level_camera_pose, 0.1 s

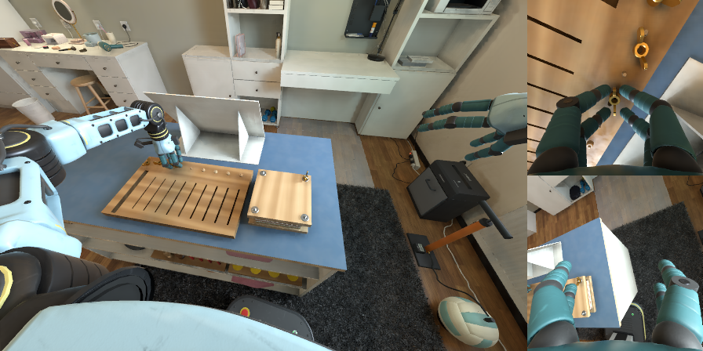R 416 240 319, -11 82 57, 87 35 -33, 112, tips 19 -66 131, 19 66 131, -19 66 131, -19 -66 131. L -356 508 495, 0 100 0, -22 0 97, 11, tips 18 13 131, 19 -13 131, -19 -14 131, -19 15 131. Base. Head 17 50. Camera 1332, 0 76 65, 100 0 0
R604560330489582557587535467112t500500500i500500500m500500500r500500500 L411627374500600500478500597011t500500500i500500500m500500500r500500500 B500500500 E500500

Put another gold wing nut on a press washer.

Rt500501501 L411628374500600500477500597000t500494500i500506500m500505500r500496500
